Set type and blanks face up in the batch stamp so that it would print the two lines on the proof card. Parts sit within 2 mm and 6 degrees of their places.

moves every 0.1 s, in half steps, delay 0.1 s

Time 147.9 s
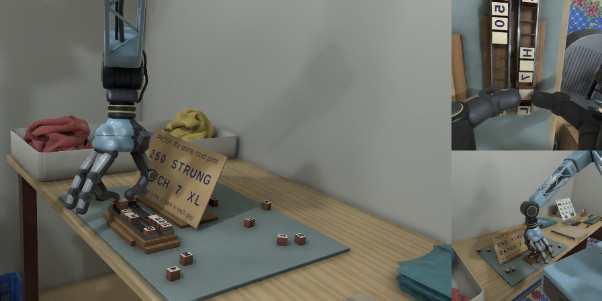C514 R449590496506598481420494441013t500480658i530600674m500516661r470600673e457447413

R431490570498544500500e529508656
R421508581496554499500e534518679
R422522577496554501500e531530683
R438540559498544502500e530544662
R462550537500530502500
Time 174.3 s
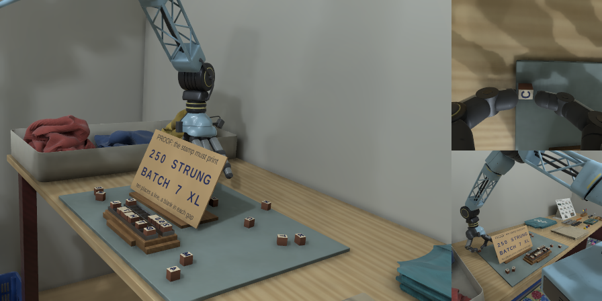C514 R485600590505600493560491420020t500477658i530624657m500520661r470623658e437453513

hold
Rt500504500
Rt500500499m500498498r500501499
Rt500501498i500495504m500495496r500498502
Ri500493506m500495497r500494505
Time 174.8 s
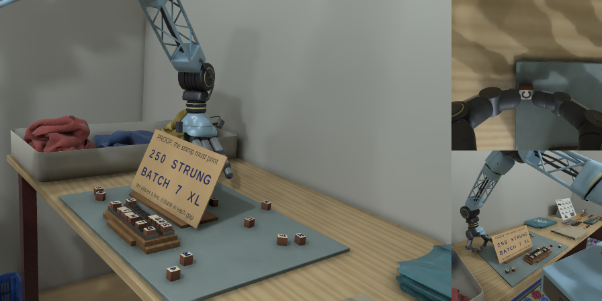C514 R485600590506600493560491420013t500480658i530624657m500516660r470623659e437453513

Rt500503499i500492506m500495498r500492506
Rt500503499i500492506r500493506
Ri500492506r500496503
Ri500492505
Ri500492505r500499501
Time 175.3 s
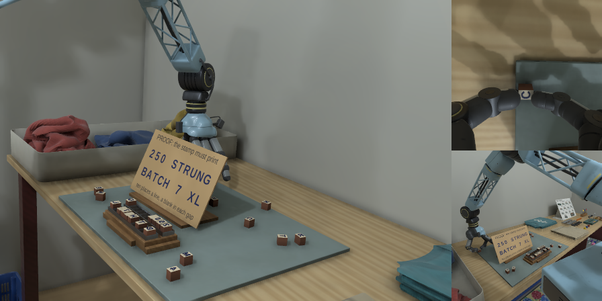C514 R485600590505600493560491420013t500480658i530612666m500516660r470612667e437453513

R503496496i500492505r500498501
R503488494
R506474485i500494503r500499500
R509460469
R506440444
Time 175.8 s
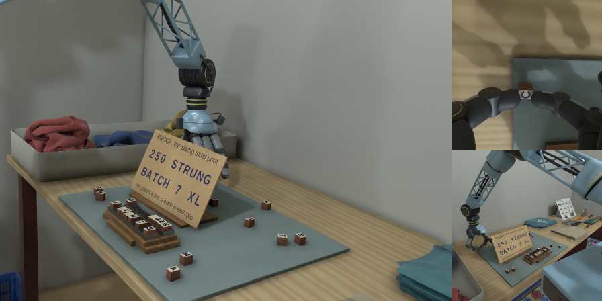C514 R485596588506600493560491420013t500480658i530602672m500516660r470605672e437451511

R501426425
R497416413e465442477
R491416410e462440472
R490418405500490502500e460442468
R488420405500476502500e459444463
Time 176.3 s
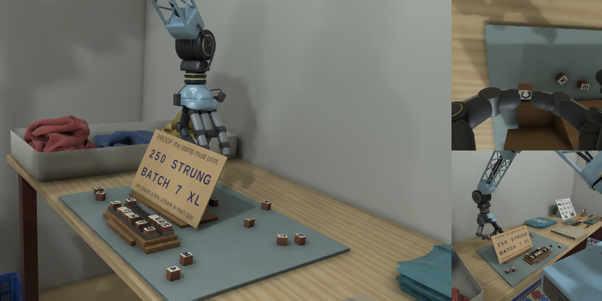C514 R484575568506600494560491421013t500480658i530600673m500516660r470604673e431431495

R486424403500464502500e460446460
R483428400499454504500
R479434396497448504500
R476444391497444504500
R472466389499440504500
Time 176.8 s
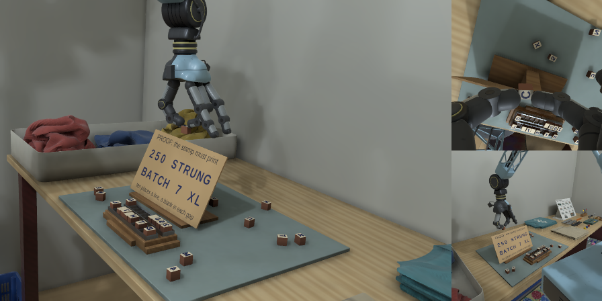C514 R478555542508600496586491449013t500480658i530600673m500516660r470604673e421412471

R469488386499438504500
R469510386499438504500
R468524388499438504500e485488467
R472534391499440504500
R476536391499444504500
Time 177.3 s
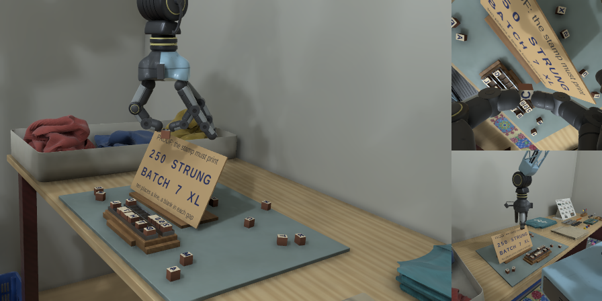C514 R469555513508600501600492505013t500480658i530600673m500516660r470604673e411403449

R476544393499446504500
R478554393497446504500
R482572402497450504500
R486588419499458504500
R492590446500470502500e555532541
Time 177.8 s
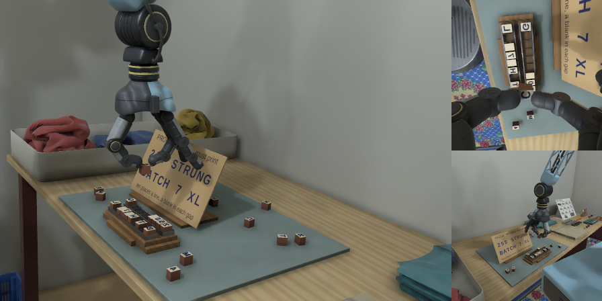C514 R462570486505600503586494551013t500480658i530600673m500516660r470604673e415404433

R496580471498482500500e548528570
R498560490e533518590
R500544498e518508596
R502526498e502500591
R504514499e491492584
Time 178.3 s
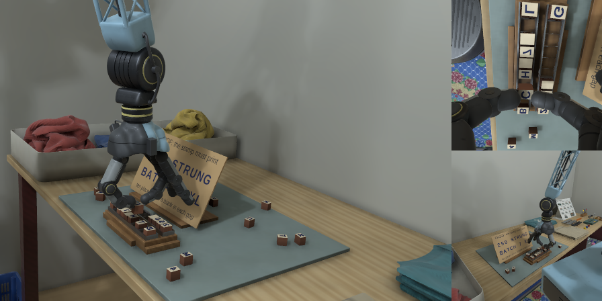C514 R461587481504600503579495561013t500480658i530600673m500516660r470604673e430414433

R502506498e488490577
R503504496e487488573
R503504496e485488571
Re483488570
hold
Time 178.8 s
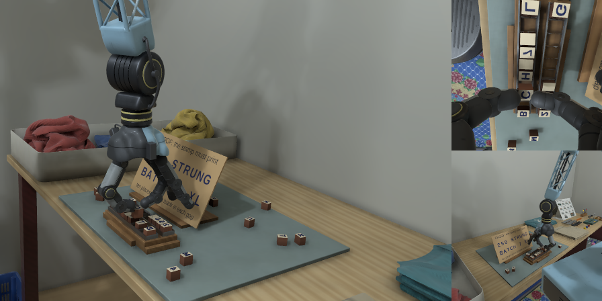C514 R461589481505600503579495561013t500480658i530600673m500516660r470604673e431415435

R504500499
hold
hold
R503502496502498500500
R503502496502498498500t500504498i500500501m500496499
R505504495503500496500
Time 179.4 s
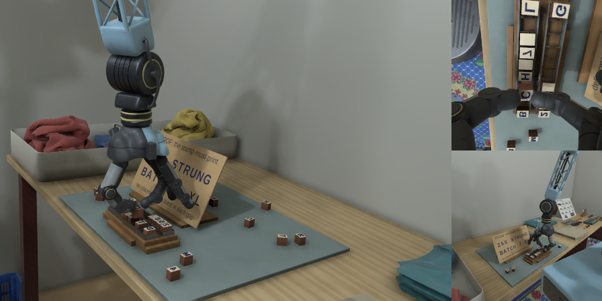C514 R461589481505600503579494561013t500480658i530600673m500516660r470604673e431415435

R505508497
R505510497
R505512497
R505512497
hold
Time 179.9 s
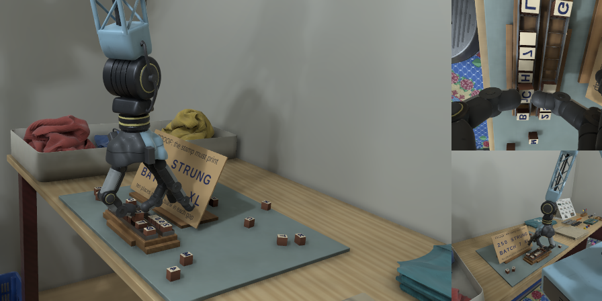C514 R461591481507600504579492561013t500481658i530600674m500516661r470604673e432415438

hold
hold
hold
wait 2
R502502498
R502502498502500500500
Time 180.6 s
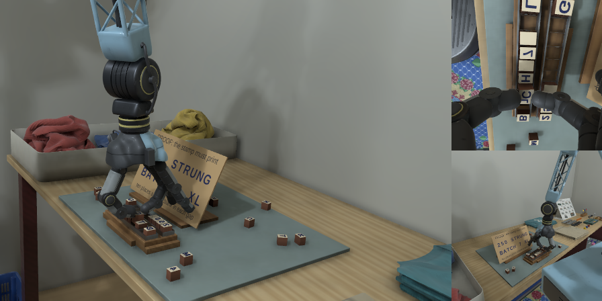C514 R461591481507600504579492561013t500481658i530600674m500516661r470604673e433416439

R502504498
R503506496
R505508497
R505510497
R505510497
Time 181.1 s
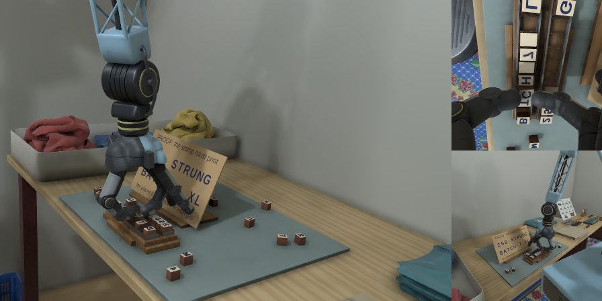C514 R461592481507600505579491561013t500481658i530600674m500516661r470604673e433416439

R504510499
R504508499
hold
hold
R503500496
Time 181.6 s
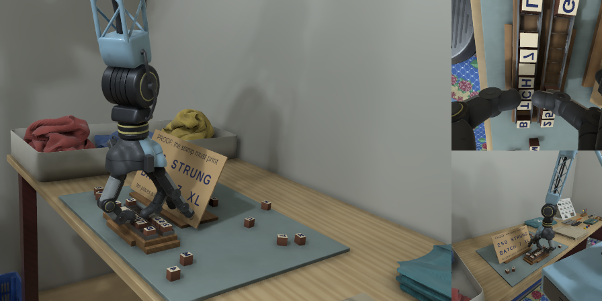C514 R461594481507600505579491561013t500481658i530600674m500516661r470604673e435418441

hold
hold
Rt500502499m500495497
hold
hold
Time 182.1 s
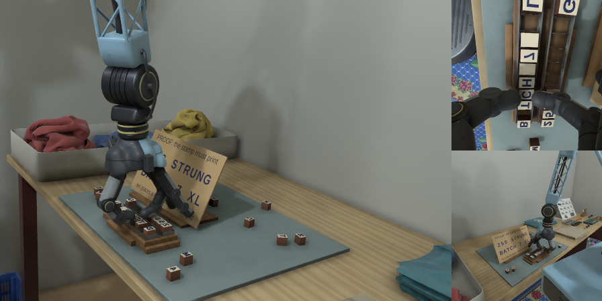C514 R461594481507600505579491561013t500481658i530600674m500516661r470604673e434417441

R504500499t500501499m500497498r500504498
R504498499t500501500m500500501r500501500
R505494497t500499500m500501500
R505488497
R506472503t500498500i500503498m500503500r500502499
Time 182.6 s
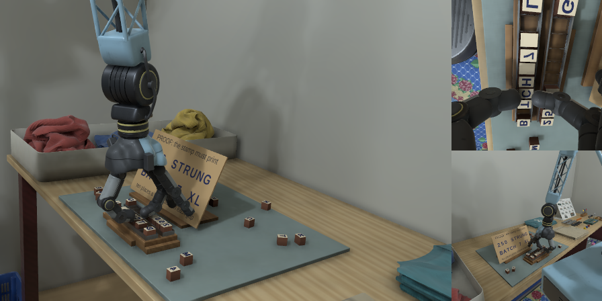C514 R461593481507600505579491561013t500480658i530600674m500516661r470604673e434417441

R506450511500506500500t500496500i500513492m500505500r500509494
R509422520497524504500t500498500i500516490m500504499r500515489
R514400530497546506500i500517488m500502499r500510492
R519392545499564510500i500512491
R525398560498574512500i500508493r500505496
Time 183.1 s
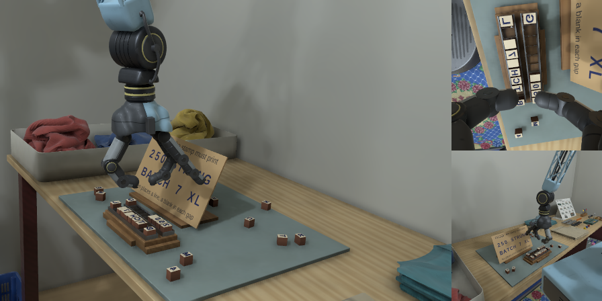C514 R463574486507600502591493541020t500477658i530618663m500521660r470613666e422408436

R539418579498574512500i500505496r500507495
R549442592500564510500e499502585
R557470604501538506500r500505496e532522584
R563490607502516502500r500507494
R569502607
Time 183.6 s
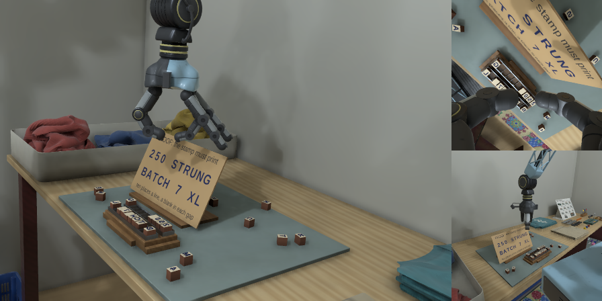C514 R474557510500600500599500490020t500477658i530625657m500521660r470620662e417405445

R569506605500500500500
R570516601
R568532599e561570604
R561554594
R550574582
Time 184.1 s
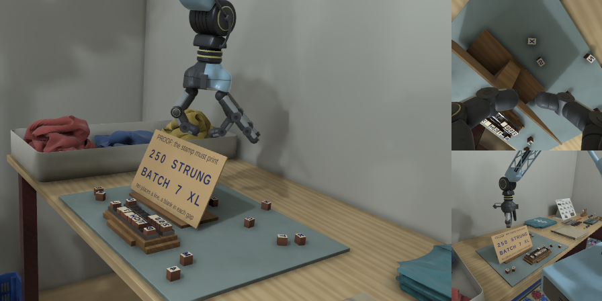C514 R492561538499600499599501489020t500477658i530624657m500521660r470624657e434419460

R530596559
R511610536
R496602512
R488580496
R488556488
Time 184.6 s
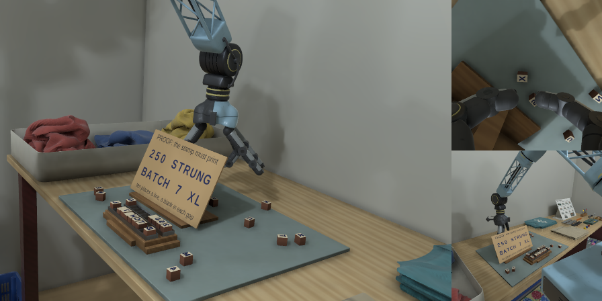C514 R497583550499600499599501489020t500477658i530624657m500521660r470624657e447437474

R490540488e498524554
R497524493e495518550
Re488512553
hold
hold
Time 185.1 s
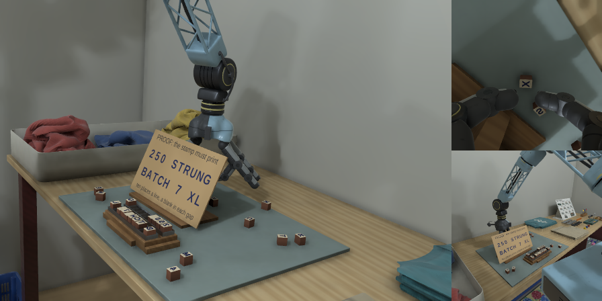C514 R494592549500600500599500489020t500477658i530624657m500521660r470624657e450440476

R502514498
R502526500502498502500
R500532500
R502530498500500500500
R500522498
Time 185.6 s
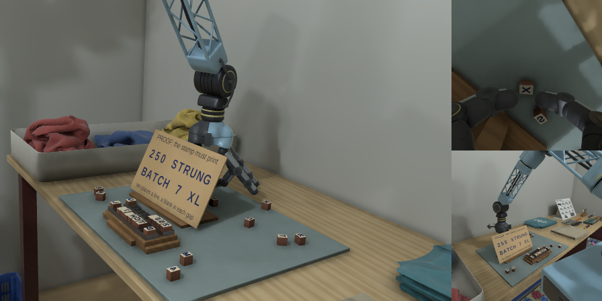C514 R494597549499600500599501490020t500477658i530624657m500521660r470624657e451443476

R500516498
R503510496
hold
R502504498
Rt500502500m500498500
Rt500505500m500495500
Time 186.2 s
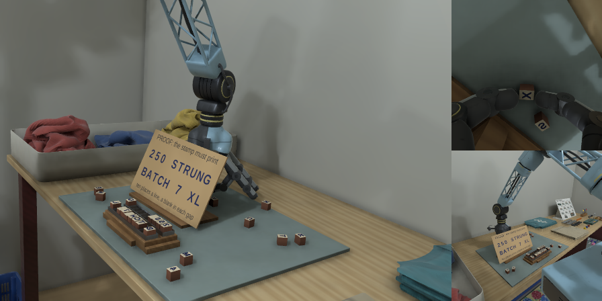C514 R494600549500600500599500489020t500477658i530624657m500521660r470624657e452445478

hold
Rt500504500m500495500
Rt500499500m500499500
Rt500500499i500499501m500497498r500499501
Rt500501498i500494505m500495497r500495505
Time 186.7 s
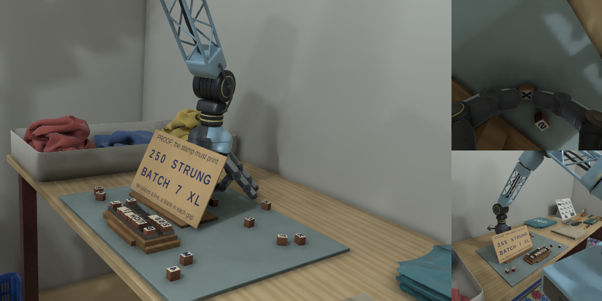C514 R494600549500600500599500489013t500481658i530624657m500517660r470624657e452445478

Ri500491507r500491507
Rt500503498i500492507r500492507
Rt500503499i500492506r500492506
Ri500492506r500492506
hold
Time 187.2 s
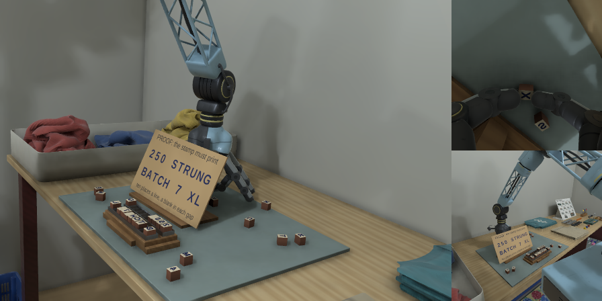C514 R494600549500600500599500489013t500480658i530614666m500516660r470614666e452445478

R503496496i500495503r500495503
R504486499500498500500
R513470506500484500500i500497501r500497501
R522454513500468502500i500496502r500496502
R530424519500444502500i500495503r500495503
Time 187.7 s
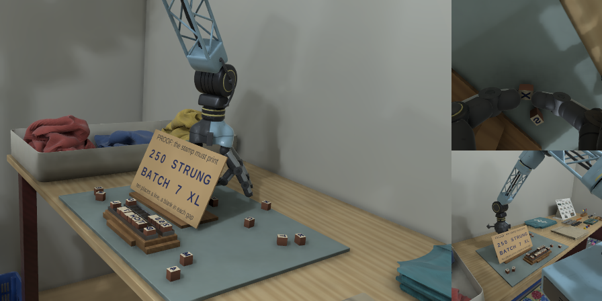C514 R496595550500600500600500497013t500480658i530606671m500516660r470606671e451443477

R526400518500424500500i500495503r500494503
R509392505500412500500e485478494
R488400488500406502500
R468416471500406502500
R453428461500406502500
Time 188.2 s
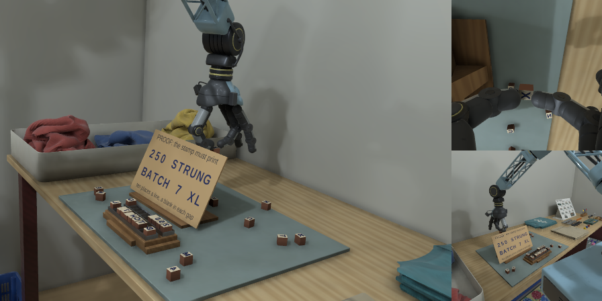C514 R497569552500600500575500567013t500480658i530601674m500516660r470600674e450436464

R447444452500406502500e477470480
R448454444500406502500e481476477
R449464436498406502500e485480478
R454472432498406502500e487486476
R461488425499406504500e494494473
